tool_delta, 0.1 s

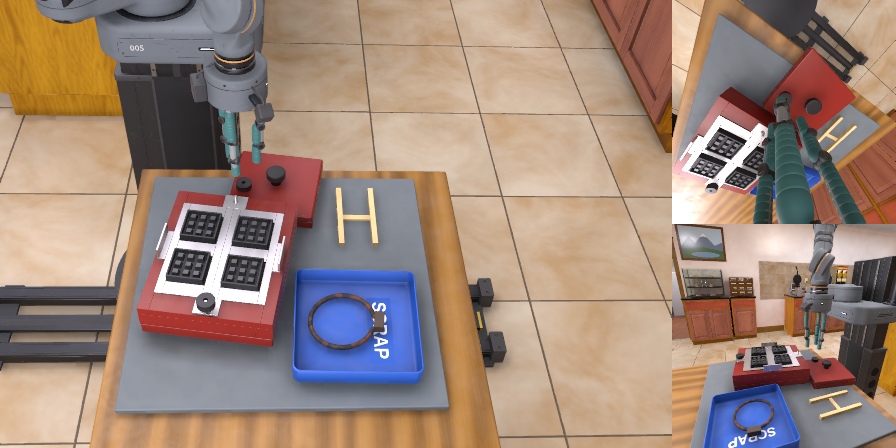R -123 919 1012, 0 100 -1, 23 1 97, 40. Base. Camera 1895, 3 73 68, 100 -5 0

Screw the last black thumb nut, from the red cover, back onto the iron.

R501506530499500498500 B500500500
